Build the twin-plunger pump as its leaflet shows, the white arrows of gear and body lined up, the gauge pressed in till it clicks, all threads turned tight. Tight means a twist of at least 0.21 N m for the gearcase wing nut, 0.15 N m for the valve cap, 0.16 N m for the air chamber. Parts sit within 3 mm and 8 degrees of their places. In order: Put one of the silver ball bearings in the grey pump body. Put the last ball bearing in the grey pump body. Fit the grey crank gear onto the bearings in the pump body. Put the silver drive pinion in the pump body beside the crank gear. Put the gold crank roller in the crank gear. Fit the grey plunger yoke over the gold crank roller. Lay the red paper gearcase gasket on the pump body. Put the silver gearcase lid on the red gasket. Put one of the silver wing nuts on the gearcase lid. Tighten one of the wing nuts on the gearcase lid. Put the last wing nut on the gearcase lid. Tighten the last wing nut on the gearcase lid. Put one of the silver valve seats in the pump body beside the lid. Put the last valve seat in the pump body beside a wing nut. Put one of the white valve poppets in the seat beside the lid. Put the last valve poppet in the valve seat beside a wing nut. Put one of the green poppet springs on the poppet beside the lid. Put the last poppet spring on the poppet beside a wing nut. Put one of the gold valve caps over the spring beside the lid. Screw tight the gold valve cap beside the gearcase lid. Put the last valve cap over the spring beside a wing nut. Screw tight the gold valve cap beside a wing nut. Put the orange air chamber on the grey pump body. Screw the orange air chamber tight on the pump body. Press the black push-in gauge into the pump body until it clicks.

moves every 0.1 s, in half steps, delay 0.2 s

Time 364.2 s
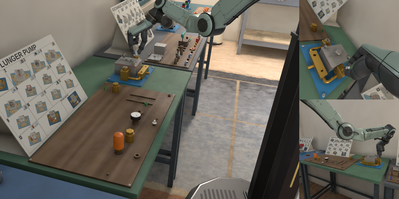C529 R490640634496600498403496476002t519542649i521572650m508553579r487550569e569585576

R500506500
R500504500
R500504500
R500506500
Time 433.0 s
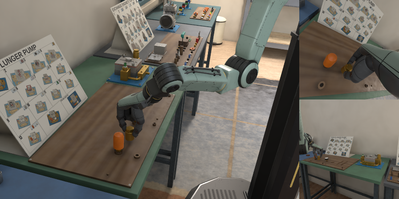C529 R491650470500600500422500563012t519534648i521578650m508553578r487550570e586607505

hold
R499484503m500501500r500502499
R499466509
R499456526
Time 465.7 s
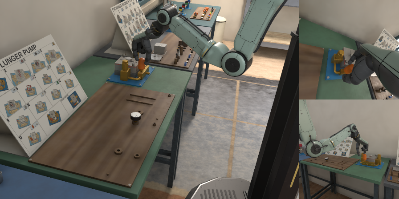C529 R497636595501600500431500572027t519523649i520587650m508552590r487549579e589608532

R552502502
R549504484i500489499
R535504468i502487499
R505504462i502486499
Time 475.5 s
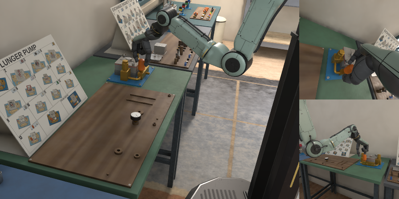C529 R498637596501600500431501572029t519523649i520590650m508552590r487549579e590608532

R488520519i500496500
R491508510i500497500
R499502503
Ri500499500
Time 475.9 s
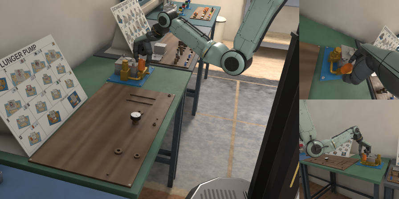C529 R498640600500600500431500572029t519523649i519591650m508552590r487549579e589608533

hold
hold
Rt500503500i500496500
Rt500505500i500494500
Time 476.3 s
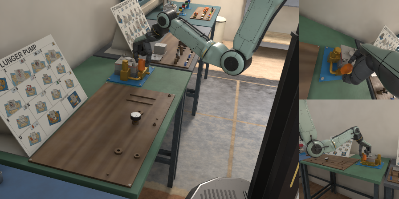C529 R498640600500600500431500572029t519523649i519589650m508552589r487549579e589608533

Ri501494500
Rt500504500i501494500
Rt500504500i501494500
Rt500504500i500495500
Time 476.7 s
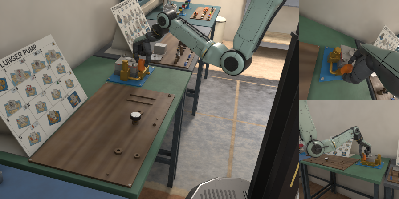C529 R498641600500600500431500572022t519527649i520584650m508552589r487549579e589608533

Rt500504500i500500499
Rt500504500i500501500
Rt500501500i500497500
Rt501508498i502487498m500500498r500500499
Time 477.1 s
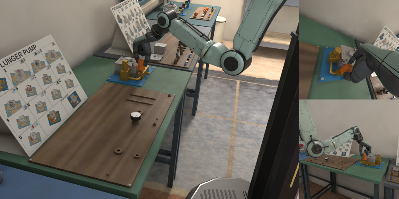C529 R498641600500600500431500572017t520531649i520582650m508552590r487549579e589608533

Rt501518495i503477494m500499496r500500496
Rt502526491i505470489
Rm500500496r500500496
Rt502527491i505471490m500500496r500500497
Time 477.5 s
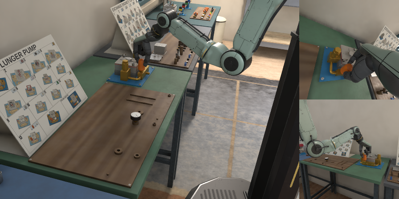C529 R498641600500600500431500572013t520533649i520579650m508552587r487549577e589608533

Rm500500496r500500497
Rm500500496r500501497
hold
R500500500500512500500m500500496r500501497
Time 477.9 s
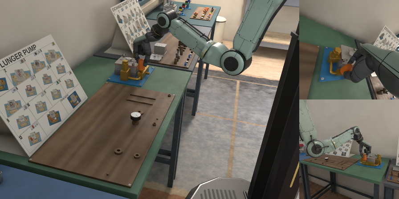C529 R498641600500600500431500572013t520534648i520579650m508552582r487549573e589608533

R500500500500536500500
R501500497500556500500m500501497r500501497
R502500499500562500500
R502500499499562498500t507526492m500502498r500501498
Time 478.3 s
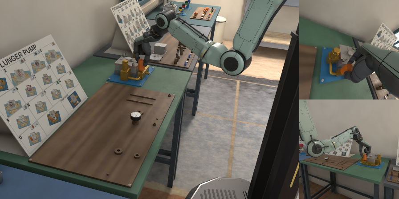C529 R498641600500600500440500580013t518534648i521579650m508552578r487550570e588608533

R503500501499564498500
R504498500499552498500t511527492r500501499
R504498499501526497500
R504498499501508497500
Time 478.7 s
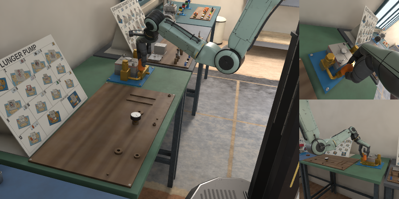C529 R497641600499600500488500599013t513534648i522578650m508554576r487551567e580605534

Rt513528491
hold
Rt514528491
hold
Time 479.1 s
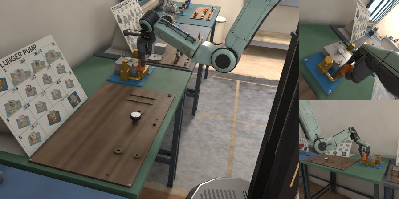C529 R497641600500600501494499600013t513534648i522578650m508554576r487552567e579605534

hold
Rt516528491i503473490
hold
hold
hold
R502500499500500500500t517528491
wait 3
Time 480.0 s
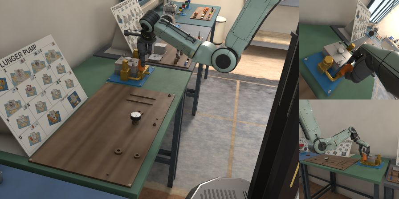C529 R498641600500600501493499600013t515534648i523578650m508554576r487552567e579605534

Rt514526492i501474491
Rt508512498i500489497
Rt501500500i501500500
R502498499t501499500i501501500
hold
Rt501499500i499500500
Rt501498500i500501500
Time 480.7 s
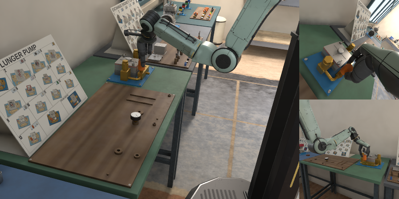C529 R498640600500600501494499600016t515532648i523581651m508554576r487552567e579605534

Rt501494500i499505500m500499502r500499502
Rt503491500i498509499m500499507r500498506
Rt503493500i497507499r500497508
Rt503497500m500500507r500498508
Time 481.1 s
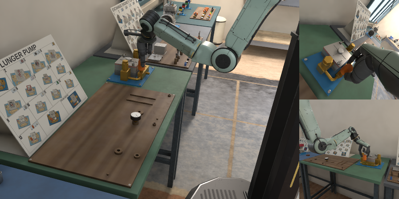C529 R498640600500600501494499600020t515529648i523582651m508554576r487551567e579605534

Ri499500500m499500507r500499506
Rm499499506r500500504
R500488500
R500472500m500500502
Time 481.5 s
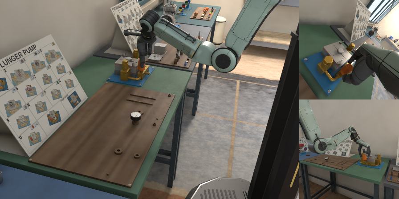C529 R498640600500600501494499600029t519523648i520589650m508553586r487548578e579605534

R500456494500498500500r500500501
R500444483500492500500
R498448454500476500500
R498466422499460498500
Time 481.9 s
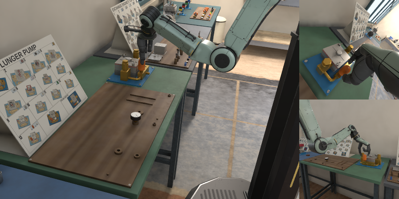C529 R498633599500600501493499600028t519523648i520589650m508552589r487548579e578605534

R498488404499446498500i499500500
R498502403500438500500
R498510409498434501500
R498514415497434499500
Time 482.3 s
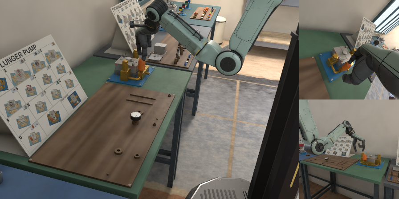C529 R497627582500600501461499592028t519523648i520589650m508552589r487548580e587608528

R498514420498434501500
R498514422498434501500
R499514423498434501500
R497514424498434501500
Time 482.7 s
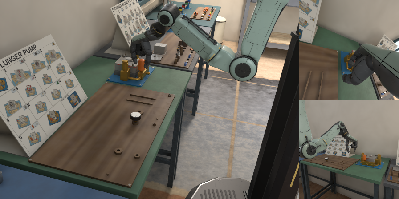C529 R497629566500600501426499567028t519523648i519589650m508552589r487548580e596609524

R498512426498434501500
R498512426497434499500
R498512426497434499500
R497514424496434500500
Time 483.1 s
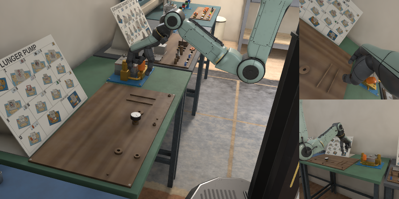C529 R496632550500600502403499523028t519523648i519589650m508552589r487548580e601610522

R498514422496434500500
R499514417498434501500
R497514413498434501500
R497516407497434499500
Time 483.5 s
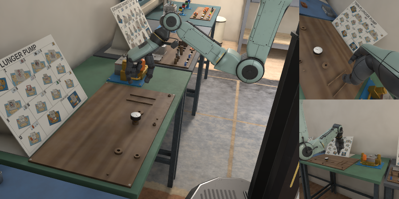C529 R496635531500600501405500467028t519523648i519589650m508552589r487548580e599610523

R496518403497440499500
R496522405497448499500
R499526417497462499500
R498528432497480499500
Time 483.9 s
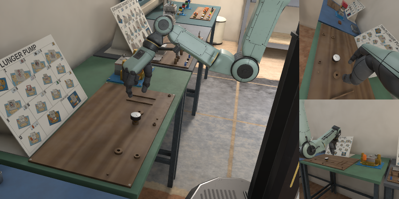C529 R495638510500600501430501428028t519523648i519589650m508552589r487548580e592609522

R500530455
R500530477498498501500
R499522492
hold
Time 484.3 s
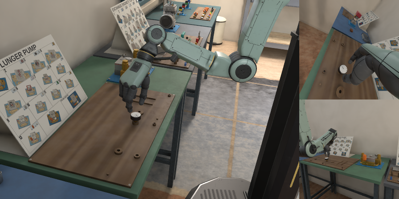C529 R495644498500600501441501419028t519523648i519589650m508552589r487548580e591609521

hold
hold
R502508499t501498500i500501500
R503518501
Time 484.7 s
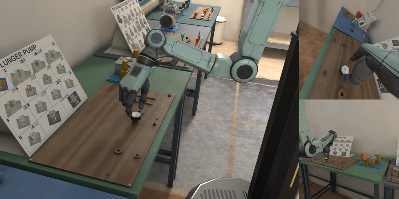C529 R495646497500600500441500419028t519523648i519589650m508552589r487548580e592609521

R501524502i500501500
R498522501
R500518500
R500514500
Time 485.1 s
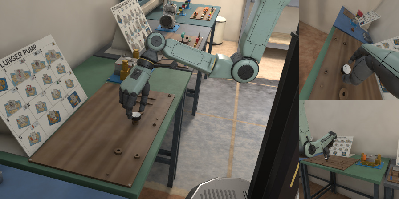C529 R495650497500600500441500419031t520522648i520590650m508552589r487548580e593609521

hold
hold
hold
Rt500503500i500496500
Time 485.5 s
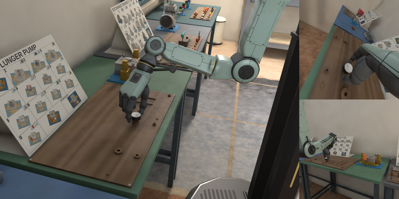C529 R495653497500600500441500419031t520522648i520590650m508552589r487548580e593609521

Rt500505500i500495500
Ri500495500
Rt499504500i500495500
Rt499503500i500495500
Rt500503500i501495500
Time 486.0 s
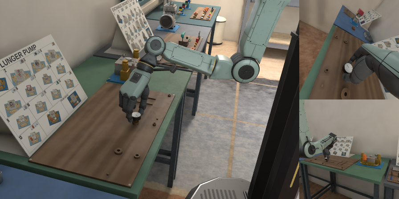C529 R495653497500600500441500419024t520526648i520586650m508552589r487548580e593609521

Rt500503500i500498500
Rt501504500i501494499
Rt501516496i502482495m500500497r500500497
Rt502527492i504471490m500500496r500500496
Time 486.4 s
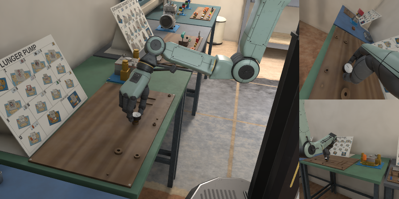C529 R495653497500600500441500419021t519528649i520583650m508552589r487548580e593609521

Rt503530490i505470489
Rt503531490i505469489m500500496r500500497
R500496500t503530491m500500496r500500497
R500488500m500500496r500500497
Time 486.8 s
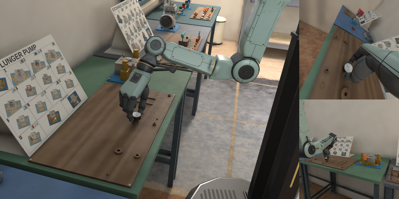C529 R495653497500600500441500419018t519530648i520581650m508553585r487549576e593609521

R500478500m500500496r500501497
R500470500m500500496r500501497
R500472500
Rm500501497r500501497
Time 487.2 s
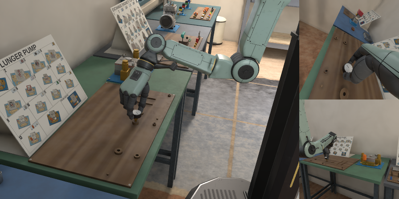C529 R495648497500600500441500419018t519530648i520581650m508553579r487549572e593609521

hold
hold
R499484503m500501499r500501498
R498468507
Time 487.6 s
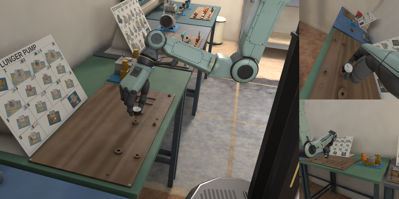C529 R495647497500600500441500419019t519530648i520581650m508554577r487550569e592609521

R496458523
R494458541
R488462564
R482468584
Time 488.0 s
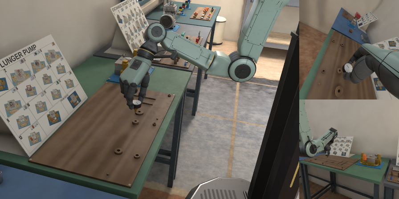C529 R494639502500600500441500419019t519530648i520581650m508554576r487551567e589608522

R480478600
R479484608
R478488611
R478488613
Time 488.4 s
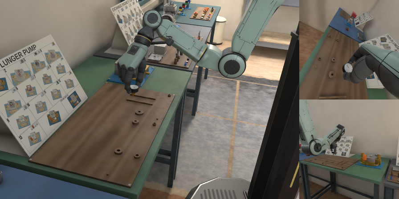C529 R490633523499600500441499419019t519530648i520581650m508554576r487551567e581606528

R478488613
R483488613
R490488615
R498486614
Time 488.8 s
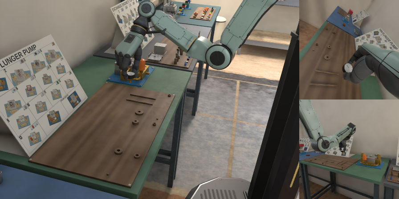C529 R485631548500600499441499419019t519530648i520581650m508554576r487551567e571602539

R508486612504500499500
R516486611
R524486610
R532486608
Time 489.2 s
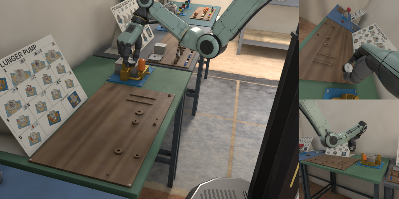C529 R487628573500600500441500419019t519530648i520581650m508554576r487551567e566596552

R536486608503500497500
R540488607
R539498605
R537510599
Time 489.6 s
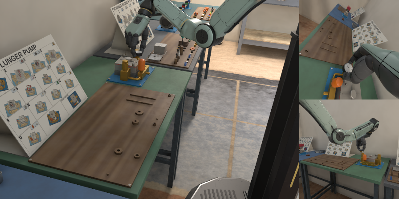C529 R495625597501600501441501419019t519530648i520581650m508554576r487551567e565590565

R531532582
R523552560504500499500
R512558532
R502556512
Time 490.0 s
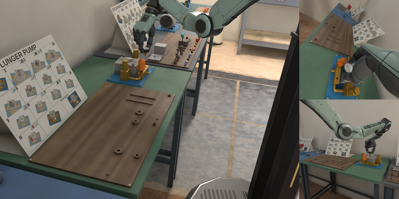C529 R502632616502600501441502419019t519530648i520581650m508554576r487551567e566584575

R499544503
R500530500
R501516497
hold
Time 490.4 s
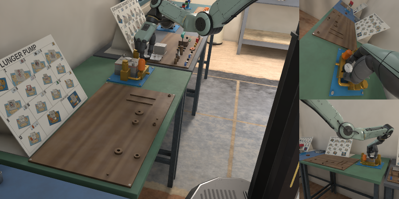C529 R502642618502600502441502419019t519530648i520581650m508554576r487551567e566584576

hold
hold
R500500500
hold
